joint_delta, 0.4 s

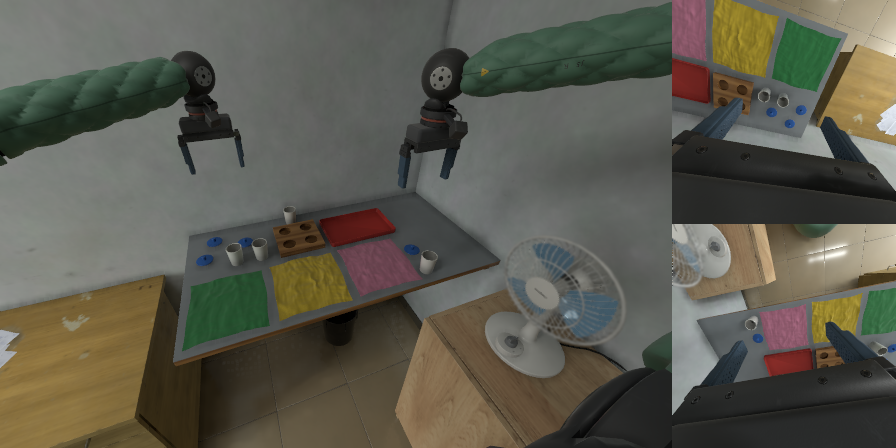R joints -13 118 18 122 -65 78 -143, 592 -446 469, 0 0 -100, 0 100 0, 110. L joints 100 22 -88 81 98 -97 60, 872 -4 460, 0 0 -100, 0 100 0, 110. Torso joints 853. Base. Camera 146 -38 744, 75 -31 -58, -38 -92 0

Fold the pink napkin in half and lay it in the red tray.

R502499499501500501500500 L500500500501500500501500 B556513460
